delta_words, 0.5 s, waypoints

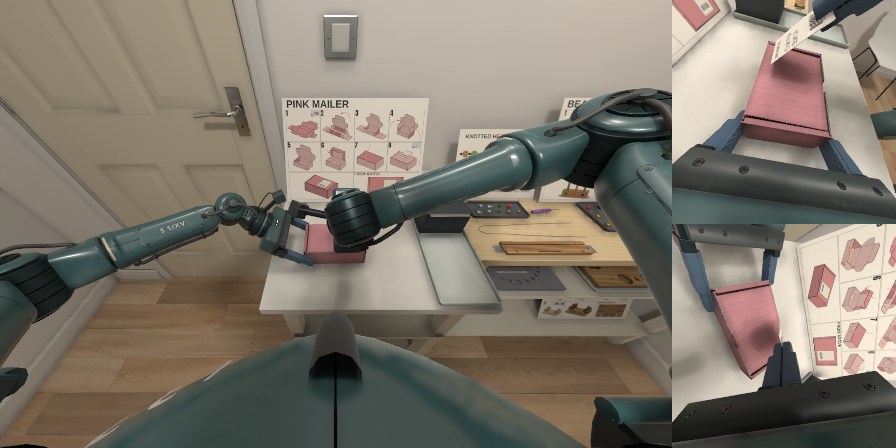R 16 356 351, -3 72 69, -2 -69 72, 0. L -65 454 364, 81 59 -1, -1 0 -100, 92. Base. Head 0 46. Camera 474, 0 72 70, 100 0 0

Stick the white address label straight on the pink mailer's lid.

R right 2 down 24 near 7 tipaway 0 L right 0 tipaway 0 close 6 B500500500
